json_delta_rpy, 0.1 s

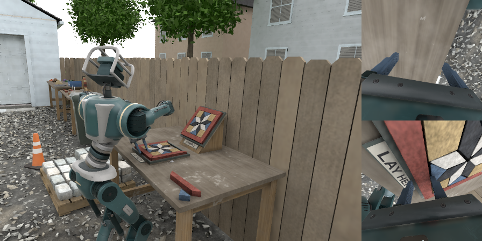R 293 22 48, 10 -50 -86, 93 -25 26, 43. L 377 323 102, 0 -1 -100, -95 30 0, 110. Base. Camera -683 -1189 623, 72 65 -23, 68 -74 3

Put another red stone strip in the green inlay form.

{"right": {"grip": 0.44}}
